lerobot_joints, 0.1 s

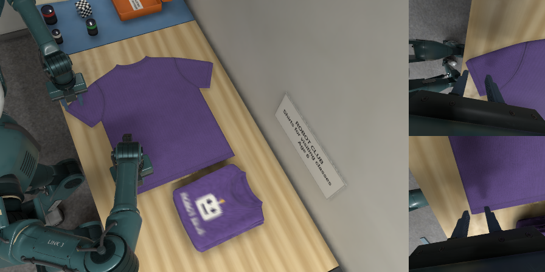R joints 126 40 -126 122 -72 68 -21, 373 -163 50, -1 0 -100, 100 0 -1, 34. L joints 130 48 -126 140 -76 68 -10, 287 176 47, -1 0 -100, 100 -1 -1, 38. Torso joints 257. Base. Camera 304 -566 1134, 27 38 -88, 90 -42 10
{"right_j1.pos": 125.5, "right_j2.pos": 40.4, "right_j3.pos": -125.9, "right_j4.pos": 121.7, "right_j5.pos": -71.6, "right_j6.pos": 68.1, "right_j7.pos": -20.7, "right_grip.pos": 31, "left_j1.pos": 129.6, "left_j2.pos": 48.4, "left_j3.pos": -126.3, "left_j4.pos": 140.2, "left_j5.pos": -76.1, "left_j6.pos": 68.2, "left_j7.pos": -9.9, "left_grip.pos": 35, "t1.pos": 257.2, "forward.pos": 0.0, "left.pos": 0.0, "turn_left.pos": 0.0}

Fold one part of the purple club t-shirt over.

{"right_j1.pos": 124.2, "right_j2.pos": 40.1, "right_j3.pos": -126.7, "right_j4.pos": 121.6, "right_j5.pos": -73.2, "right_j6.pos": 66.8, "right_j7.pos": -20.2, "right_grip.pos": 31, "left_j1.pos": 125.8, "left_j2.pos": 49.1, "left_j3.pos": -125.2, "left_j4.pos": 140.2, "left_j5.pos": -79.4, "left_j6.pos": 68.8, "left_j7.pos": -8.8, "left_grip.pos": 35, "t1.pos": 256.9, "forward.pos": 0.0, "left.pos": 0.0, "turn_left.pos": 0.0}
